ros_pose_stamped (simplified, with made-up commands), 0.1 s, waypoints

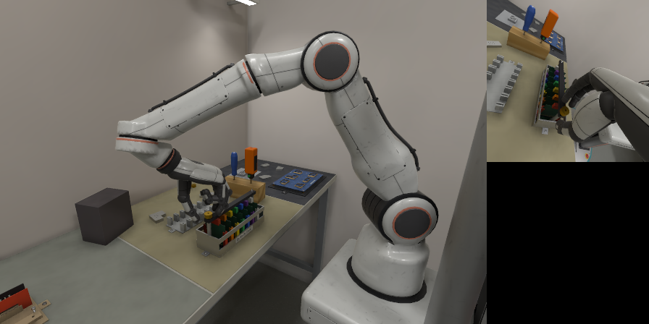R 491 192 135, -2 -11 -99, -22 -97 12, 45, tips 22 34 176, 33 101 178, 9 99 178, -14 56 89, -30 55 80. Base. Camera -31 611 494, 64 -71 -30, -74 -67 -1
pose: {position: {x: 0.4912, y: 0.1916, z: 0.1345}, orientation: {x: 0.992, y: -0.111, z: -0.005, w: 0.058}}
gripper: {position: 0.0453}
thumb: {thumb_x: 0.0223, thumb_y: 0.0337, thumb_z: 0.1763}
index: {index_x: 0.0334, index_y: 0.1011, index_z: 0.1780}
middle: {middle_x: 0.0089, middle_y: 0.0994, middle_z: 0.1779}
ring: {ring_x: -0.0139, ring_y: 0.0560, ring_z: 0.0891}
little: {little_x: -0.0304, little_y: 0.0549, little_z: 0.0803}
base: {forward: 0.0000, left: 0.0000, turn_left: 0.000}

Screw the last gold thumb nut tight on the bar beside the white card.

pose: {position: {x: 0.4910, y: 0.1915, z: 0.1335}, orientation: {x: 0.993, y: -0.108, z: -0.005, w: 0.057}}
gripper: {position: 0.0447}
thumb: {thumb_x: 0.0221, thumb_y: 0.0337, thumb_z: 0.1763}
index: {index_x: 0.0335, index_y: 0.0993, index_z: 0.1783}
middle: {middle_x: 0.0088, middle_y: 0.1002, middle_z: 0.1775}
ring: {ring_x: -0.0139, ring_y: 0.0563, ring_z: 0.0924}
little: {little_x: -0.0294, little_y: 0.0549, little_z: 0.0833}
base: {forward: 0.0002, left: -0.0003, turn_left: -0.001}
